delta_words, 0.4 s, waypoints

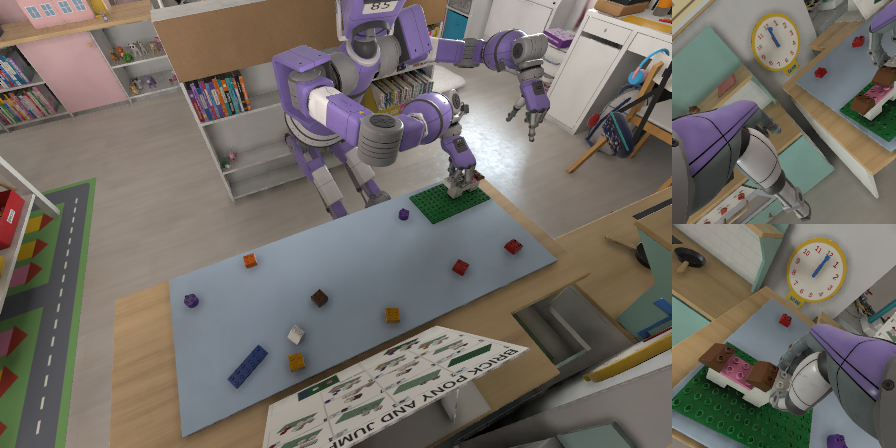R 332 658 707, 1 100 0, 43 0 -90, 25, tips 15 25 124, 23 65 125, 7 66 124, -10 43 56. L 550 591 856, 0 100 0, -26 0 97, 71, tips 15 12 123, 15 -104 124, 6 -44 74, -10 -41 66. Base. Camera 753, -4 77 64, 100 5 0

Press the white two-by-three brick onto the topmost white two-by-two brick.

R up 6 tipaway 0 open 3t500499500i500502500m500502500r500499500 L right 1 near 1 tipaway 0 open 1t500500500i500498500m500500500r500500500 B500500500
